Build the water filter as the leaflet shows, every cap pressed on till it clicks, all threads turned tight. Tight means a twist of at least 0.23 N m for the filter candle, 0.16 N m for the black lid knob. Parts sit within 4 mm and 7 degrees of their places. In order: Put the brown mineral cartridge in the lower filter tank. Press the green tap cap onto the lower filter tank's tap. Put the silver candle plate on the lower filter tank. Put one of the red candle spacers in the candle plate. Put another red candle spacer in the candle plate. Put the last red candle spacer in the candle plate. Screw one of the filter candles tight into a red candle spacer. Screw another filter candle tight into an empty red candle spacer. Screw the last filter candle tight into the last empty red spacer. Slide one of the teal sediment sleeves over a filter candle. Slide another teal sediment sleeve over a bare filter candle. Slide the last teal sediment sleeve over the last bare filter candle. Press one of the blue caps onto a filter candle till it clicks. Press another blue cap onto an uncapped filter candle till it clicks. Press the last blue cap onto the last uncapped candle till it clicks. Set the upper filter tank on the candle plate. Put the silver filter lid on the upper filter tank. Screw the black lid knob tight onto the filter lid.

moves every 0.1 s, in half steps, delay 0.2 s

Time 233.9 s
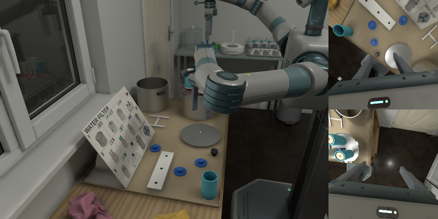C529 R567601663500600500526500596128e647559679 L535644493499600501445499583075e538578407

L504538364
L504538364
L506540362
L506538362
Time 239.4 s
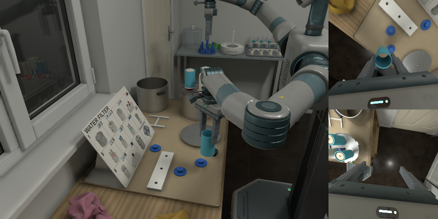C529 R567601663500600500526500596128e647559679 L539655468500600500445500584058e558587383

L514436627
L514436627e424452628
L514436627e434450631
L514436627e445444635
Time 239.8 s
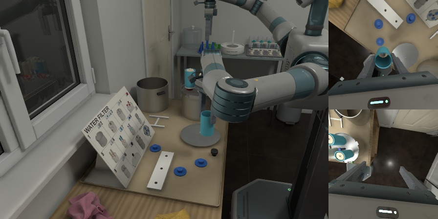C529 R567601663500600500526500596128e647559679 L541645490500600500445500584058e542579402

L516436626
L515436625
L515436625
L513436626
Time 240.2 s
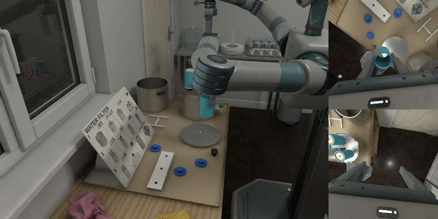C529 R567601663500600500526500596128e647559679 L543634511500600500445500584058e532570424

L513434626
L515436625e498452632
L515434625e507450631
L515436625
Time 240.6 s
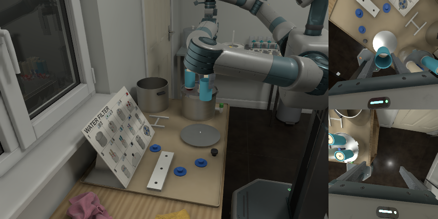C529 R567601663500600500526500596128e647559679 L545624532500600500445500584058e527563447

L513436626
L514436623
L514438623
L513444619
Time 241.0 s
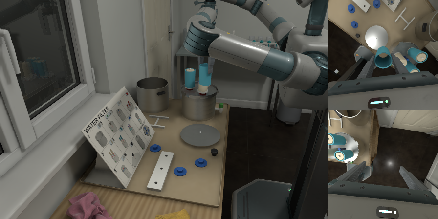C529 R567601663500600500526500596128e647559679 L547613554500600500445501584058e529554468

L514456610
L510478588
L507502562
L503520533
